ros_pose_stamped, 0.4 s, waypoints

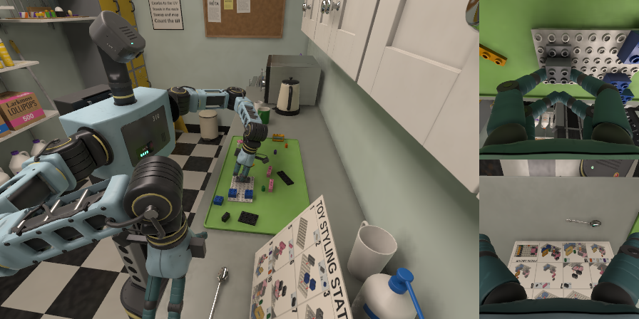R 465 -352 222, 0 0 -100, -25 97 0, 112, tips 19 -95 113, 19 94 113, -19 94 113, -19 -94 113. L 353 201 43, -30 -6 -95, 26 -96 -2, 25, tips 18 19 130, 19 -22 131, -19 -5 126, -19 5 126. Base. Camera 646 -520 636, -31 77 -55, 93 37 0
right_pose: {position: {x: 0.4649, y: -0.3519, z: 0.2223}, orientation: {x: -0.128, y: 0.992, z: 0.000, w: 0.002}}
right_gripper: {position: 0.1117}
right_thumb: {thumb_x: 0.0186, thumb_y: -0.0946, thumb_z: 0.1126}
right_index: {index_x: 0.0186, index_y: 0.0942, index_z: 0.1133}
right_middle: {middle_x: -0.0186, middle_y: 0.0942, middle_z: 0.1133}
right_ring: {ring_x: -0.0186, ring_y: -0.0942, ring_z: 0.1133}
left_pose: {position: {x: 0.3534, y: 0.2008, z: 0.0431}, orientation: {x: 0.979, y: 0.134, z: -0.155, w: 0.011}}
left_gripper: {position: 0.0248}
left_thumb: {thumb_x: 0.0181, thumb_y: 0.0194, thumb_z: 0.1300}
left_index: {index_x: 0.0186, index_y: -0.0216, index_z: 0.1308}
left_middle: {middle_x: -0.0186, middle_y: -0.0052, middle_z: 0.1258}
left_ring: {ring_x: -0.0186, ring_y: 0.0055, ring_z: 0.1256}
base: {forward: 0.0000, left: 0.0000, turn_left: 0.000}

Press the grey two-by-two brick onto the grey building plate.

right_pose: {position: {x: 0.4661, y: -0.3517, z: 0.2221}, orientation: {x: -0.128, y: 0.992, z: 0.000, w: 0.001}}
right_index: {index_x: 0.0186, index_y: 0.0945, index_z: 0.1131}
right_middle: {middle_x: -0.0186, middle_y: 0.0945, middle_z: 0.1131}
right_ring: {ring_x: -0.0186, ring_y: -0.0945, ring_z: 0.1131}
left_pose: {position: {x: 0.3530, y: 0.2016, z: 0.0428}, orientation: {x: 0.978, y: 0.132, z: -0.159, w: 0.011}}
left_gripper: {position: 0.0292}
left_thumb: {thumb_x: 0.0181, thumb_y: 0.0228, thumb_z: 0.1301}
left_index: {index_x: 0.0186, index_y: -0.0250, index_z: 0.1309}
left_middle: {middle_x: -0.0186, middle_y: -0.0086, middle_z: 0.1263}
left_ring: {ring_x: -0.0186, ring_y: 0.0089, ring_z: 0.1260}
base: {forward: -0.0001, left: 0.0000, turn_left: 0.000}
